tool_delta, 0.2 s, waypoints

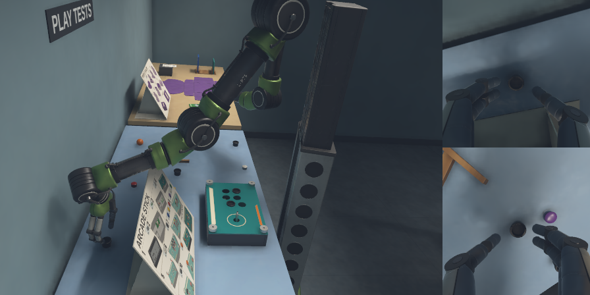R 0 765 1612, -1 100 0, 64 0 77, 52, tips 0 -35 145, 12 35 146, -12 34 147. L -308 764 833, 0 100 0, 25 0 97, 52, tips 0 35 145, 12 -34 147, -12 -34 147. Base. Camera 820, 4 46 89, 100 -8 0

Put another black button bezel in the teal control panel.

R500500500500500500501t500500500i500500500m500500500 L499501512500500494492t500496500i500505500m500505500 B500500500
